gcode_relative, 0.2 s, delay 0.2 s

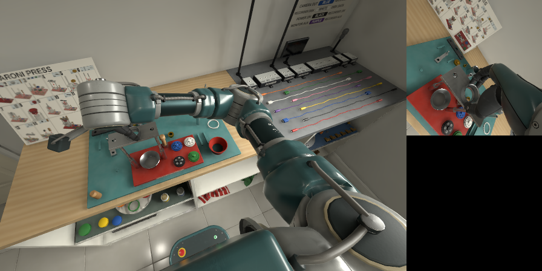R 460 77 252, 4 -15 -99, 95 32 -1, 40, tips 15 19 124, 24 74 125, 6 74 125, -10 43 56, -22 42 51. Base. Camera 121 -27 640, 53 -20 -83, -36 -93 0

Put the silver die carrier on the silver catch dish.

G91 G1 X0.3 Y-0.3 Z-4.2 A0.0 B0.0 C0.0 S25.1
